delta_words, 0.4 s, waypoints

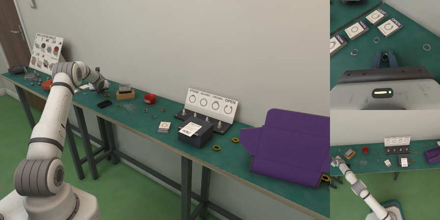R -441 625 1371, -19 66 73, 97 0 25, 20. Base. Camera 1442, -2 50 87, 100 3 0

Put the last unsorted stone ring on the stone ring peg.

R right 30 up 74 near 43 tipaway 2 ccw 6 tipleft 2 close 2
